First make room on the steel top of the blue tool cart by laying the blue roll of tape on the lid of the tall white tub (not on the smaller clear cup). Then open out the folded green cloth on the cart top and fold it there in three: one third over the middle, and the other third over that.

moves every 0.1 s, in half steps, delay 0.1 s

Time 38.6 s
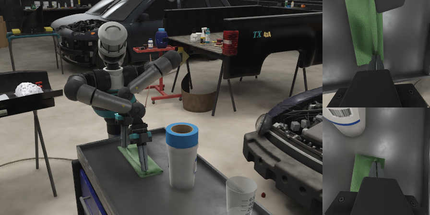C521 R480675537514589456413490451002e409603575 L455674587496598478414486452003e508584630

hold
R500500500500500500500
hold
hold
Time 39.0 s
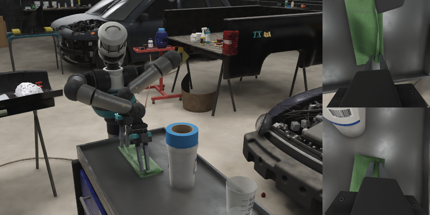C521 R481675536514589456413490451016e409603575 L455674587496598478414486452017e508584630

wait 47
R498500499 L498500499
R485500493 L488502492
R473500485 L475500486
R468494482e473490498 L467496484
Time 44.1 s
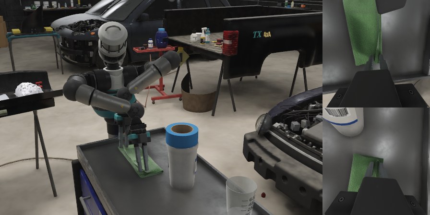C521 R478675535514589456413490451016e406603575 L453674585496598478414486452017e506585629

R467482484500500500503 L469486484
R473458494 L480462492
R473438506500500500513 L494442505500500500515e500468519
R461430525 L516436528
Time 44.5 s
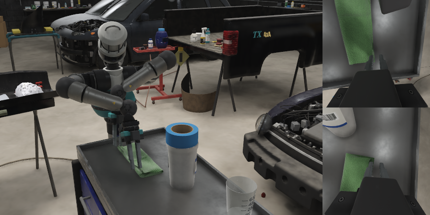C521 R471666533514588456413490451028e399597575 L448667583496598478414486452023e503582629

R449434543500500500515 L533440550500500500520
R447438548 L538444558
R450446545502500501507e446466519 L535450555500500500508
R462458534 L527464540
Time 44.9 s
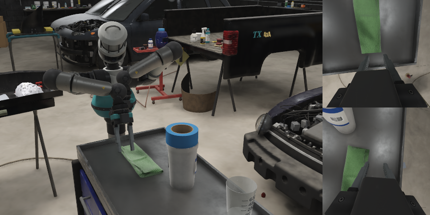C521 R460653543515588456413490451048e385590578 L455654595496597478414485452048e513574641

R474472523 L519476527
R486488510499500502500 L511488512
R497498503
R500500500
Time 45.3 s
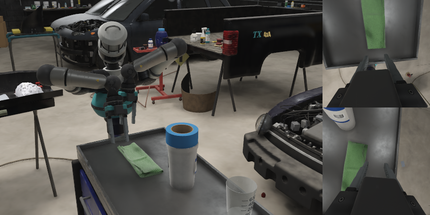C521 R456649546514589456413489451048e381588580 L458651599496597478414486452048e516573645

hold
hold
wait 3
L499500502
hold
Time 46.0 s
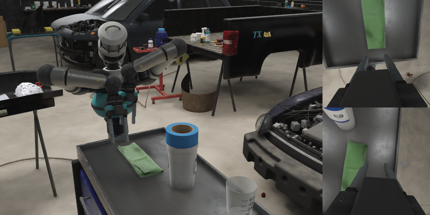C521 R456649546514589456413489451048e381588580 L458651599496598478414486452048e516573645

L500500500
hold
hold
hold
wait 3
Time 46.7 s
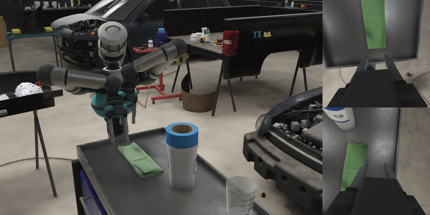C521 R456649546514589456413489451048e381588580 L458651599496598478414486452048e516573645

done
